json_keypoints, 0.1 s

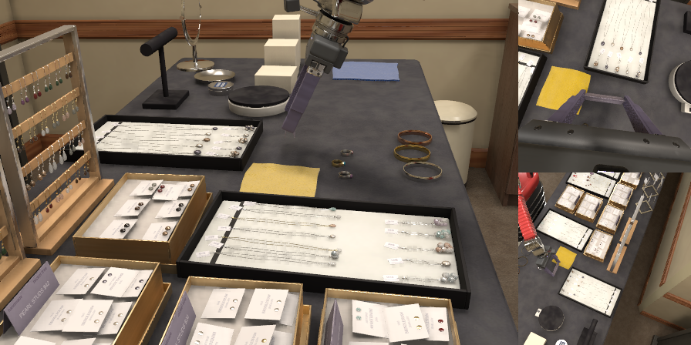R 546 667 846, -2 40 -91, 100 7 0, 90. Camera -457 549 1210, 89 16 -43, 17 -99 -3
{"arm": {"points": [549.1, 618.4, 955.7, 491.0, 662.8, 845.7, 601.2, 670.7, 846.2]}}

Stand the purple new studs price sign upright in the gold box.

{"arm": {"points": [547.6, 618.6, 956.4, 490.6, 663.2, 846.5, 598.4, 670.9, 846.8]}}
